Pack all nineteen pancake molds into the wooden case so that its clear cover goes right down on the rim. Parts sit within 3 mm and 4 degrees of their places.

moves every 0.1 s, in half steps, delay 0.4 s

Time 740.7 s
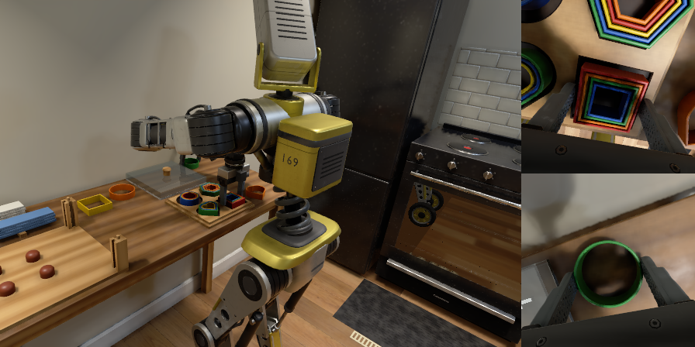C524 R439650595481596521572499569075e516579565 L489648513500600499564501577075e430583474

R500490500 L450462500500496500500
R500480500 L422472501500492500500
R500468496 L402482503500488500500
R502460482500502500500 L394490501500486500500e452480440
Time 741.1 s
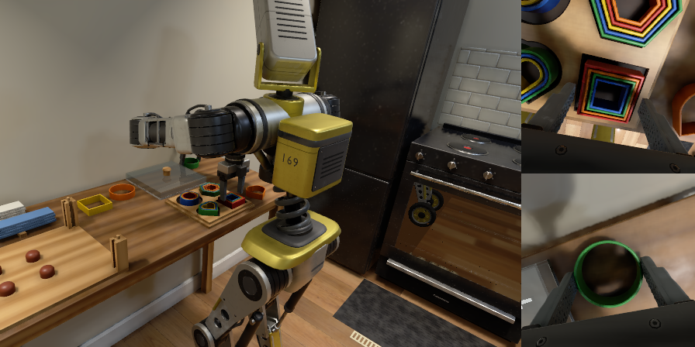C524 R439650595481596521572499569075e516578565 L489644513500600499564501577075e429581474

R507458463498504500500 L392494504500486500522e459480441
R511462439498508500500 L392500504500486500500e467486447
R515470416500512500500 L392502502500486500500
R518480404500512500500 L392504502500486500500
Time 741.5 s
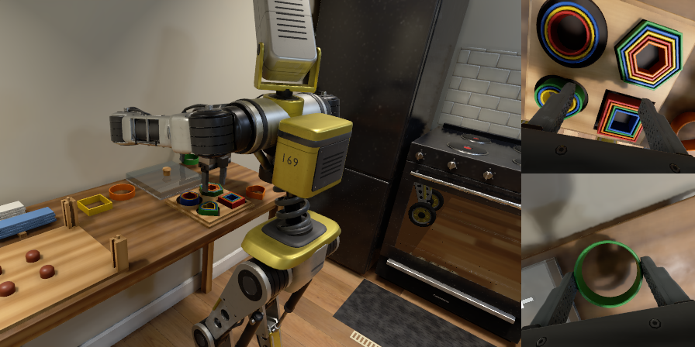C524 R439645595481596521572499569075e518576567 L473638513500600499559500581075e420576465

R519488402498514498500 L392504502500486502500
R519494402498514498500 L392506504500486502500
R517496400500514500500 L392508504500486500500
R517498400500514500500 L394510501500488500500
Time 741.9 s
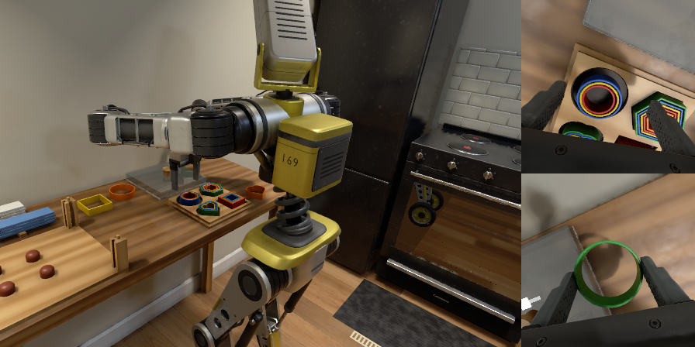C524 R441636579482596522577500564075e522572570 L446637514501600500549500587097e412573453

R517500400500514498500 L394512501500488502500
R517504400498514498500 L396512501500486502500e500500496
R517506402498514500500 L402514503500486500500e503498506
R519508402500514500500 L420514503500490502500
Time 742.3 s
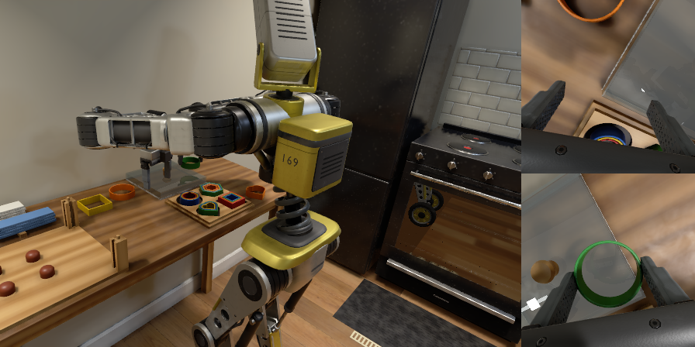C524 R445635557484596524583500555075e521571570 L422639515501600500539500592097e409573446

R519510402500514500500 L442512501500492502500
R518510404498512500500 L470506501
R516512412498512500500
R514512428500510498500 L500500502
